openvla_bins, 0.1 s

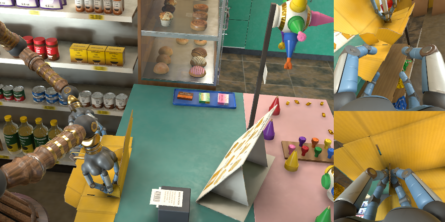R -220 294 1519, 22 85 48, 88 -38 27, 1, tips 0 -10 177, 11 2 178, 1 11 177, -10 -1 177. L -336 137 1791, 45 78 -44, -74 5 -67, 99, tips 0 59 179, 60 0 179, 0 -60 179, -60 0 179. Base. Camera 1140, 3 -83 -56

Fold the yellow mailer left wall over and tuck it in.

128 128 128 128 128 128 0 128 128 128 128 128 128 128 128 128 128 128 128 129 120 123 137 136 129 130 128 128 128 128 128 128 128 128 128 128 128 128 128 128 128
